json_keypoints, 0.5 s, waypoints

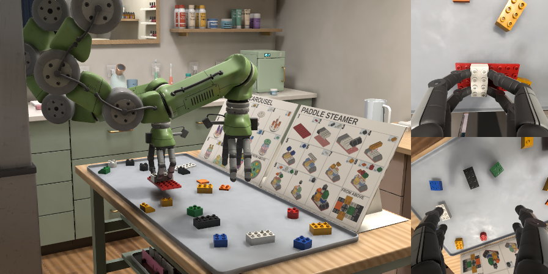R 419 -270 972, -1 1 -100, 38 93 1, 126, tips 18 -74 147, 18 74 147, -18 74 147, -18 -74 147. L 345 46 884, 0 0 -100, -5 -100 0, 24, tips 18 19 145, 18 -21 145, -18 -20 145, -18 20 145. Base. Camera -285 -1401 1348, 47 86 -21, 88 -48 0
{"right": {"points": [420.4, -271.4, 1091.9, 391.7, -337.8, 971.4, 447.1, -202.6, 972.3], "thumb": [18.4, -73.8, 146.7], "index": [18.4, 73.7, 146.7], "middle": [-18.4, 73.7, 146.7], "ring": [-18.4, -73.6, 146.7]}, "left": {"points": [345.2, 46.4, 1004.0, 344.4, 23.9, 884.1, 346.5, 68.2, 884.0], "thumb": [18.5, 19.5, 145.1], "index": [18.4, -20.8, 145.5], "middle": [-18.4, -20.4, 145.3], "ring": [-18.4, 20.0, 145.2]}, "base": [0.0, 0.0, 0.000]}

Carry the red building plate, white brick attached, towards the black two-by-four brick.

{"right": {"points": [363.6, -383.7, 1025.0, 315.1, -438.4, 905.0, 411.5, -328.7, 905.0], "index": [18.4, 73.6, 146.7], "middle": [-18.4, 73.6, 146.7]}, "left": {"points": [420.7, -94.2, 1009.1, 420.3, -109.2, 889.1, 420.5, -79.5, 889.1], "thumb": [18.4, -13.4, 126.7], "index": [18.4, 25.9, 114.7], "middle": [-18.4, 25.7, 115.8], "ring": [-18.4, -25.0, 117.4]}}
